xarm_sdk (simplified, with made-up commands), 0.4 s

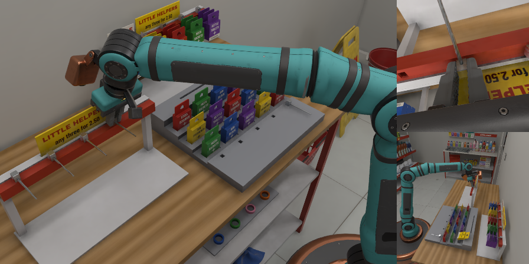R 793 116 213, 31 -11 -95, 34 94 0, 13. Camera 313 716 854, 28 -68 -68, -91 -40 2
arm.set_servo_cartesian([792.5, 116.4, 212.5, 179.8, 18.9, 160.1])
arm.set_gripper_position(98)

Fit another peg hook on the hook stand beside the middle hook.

arm.set_servo_cartesian([791.7, 116.6, 213.4, 179.8, 18.8, 160.1])
arm.set_gripper_position(230)
